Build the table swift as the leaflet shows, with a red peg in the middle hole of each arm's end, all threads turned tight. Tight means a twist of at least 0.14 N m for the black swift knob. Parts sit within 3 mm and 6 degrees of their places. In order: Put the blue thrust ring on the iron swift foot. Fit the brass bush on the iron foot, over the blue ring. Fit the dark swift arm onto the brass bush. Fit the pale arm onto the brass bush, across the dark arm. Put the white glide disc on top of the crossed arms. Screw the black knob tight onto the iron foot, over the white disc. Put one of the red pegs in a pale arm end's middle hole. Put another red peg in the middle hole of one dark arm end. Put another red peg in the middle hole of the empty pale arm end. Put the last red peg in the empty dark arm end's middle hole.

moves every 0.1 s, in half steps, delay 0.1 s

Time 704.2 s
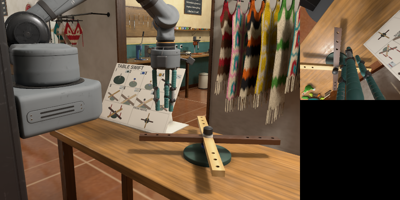C514 R508562476501600500425501566038e464453452

R404496550501478502500
R405498552498478501500e438496516
R403496553498476501500
R402496551501476502500
R404498550501478502500e447486524
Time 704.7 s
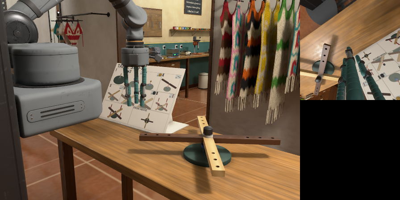C514 R479560491500600500411500546038e447451457

R405496552500478500500e449486527
R405496552500476500500e448492525
R405496552501476502500
R404496550500476503500
R405498549500478503500
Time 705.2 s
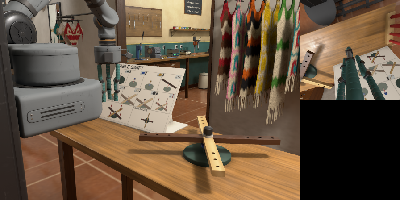C514 R455559504501600500404501528038e433449464

R404498550501478502500
R402496551501478502500
R402496551501476502500
R405498552501476502500
R405498552501478502500
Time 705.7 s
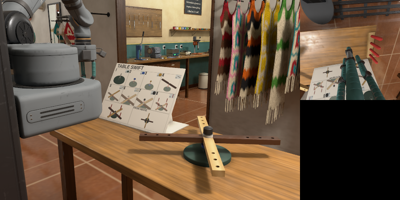C514 R429559518500600499400500506038e419453471

R405498552501478502500
R406504550501478502500
R414512547501478502500
R441530532501484502500
R470540517
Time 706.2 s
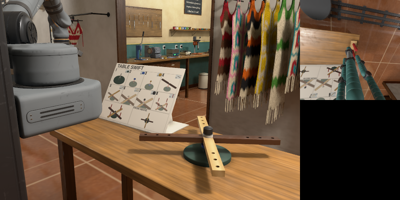C514 R404560531500600499401500486038e407461480

R492528506
R500510500
hold
hold
R501520510
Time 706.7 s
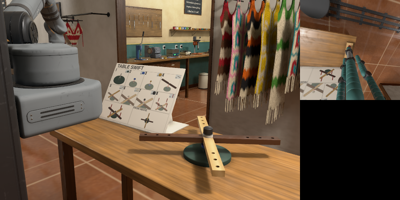C514 R402565532500600500401500484038e407463481

R503540516
R502554512
R501556504
R500544500502498499500
R500528500
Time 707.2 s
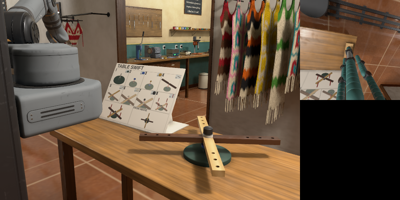C514 R402577534500600499401500484038e406472485

R500514500
hold
hold
hold
R500500500500500500462
hold
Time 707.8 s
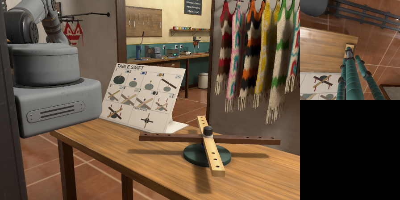C514 R402580535500600500401500484038e406473485

hold
hold
hold
hold
hold
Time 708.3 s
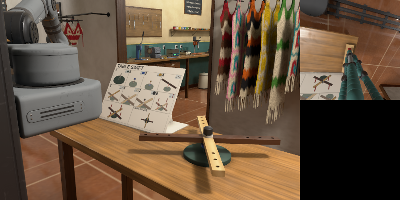C514 R402580535500600500401500484015e406473486

hold
hold
hold
R500484500
R500458500
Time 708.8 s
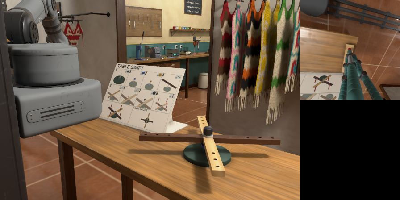C514 R402579535500600500401500484014e406472485

R519442492500504500500
R550440479500508500500
R578454468498512501500
R594476463498514501500
R603490460497516500500
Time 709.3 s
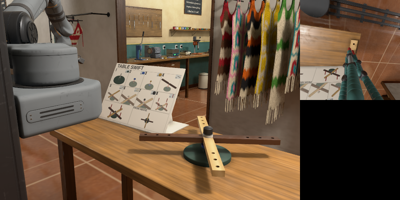C514 R415566530500600501400500490014e415460479

R600494460499516498500
R601494459499516498500
R601494459499516498500
R603492460499516498500
R601492462499516498500
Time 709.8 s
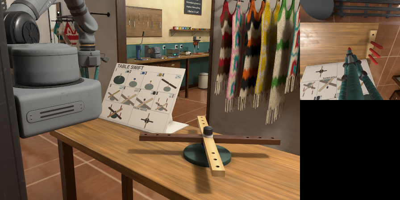C514 R442564518500600501400500505014e431453473

R603494460499516498500
R601494459500516500500
R601492459500516500500e559496479
R603492460499516498500e555502482
R601492462499516498500
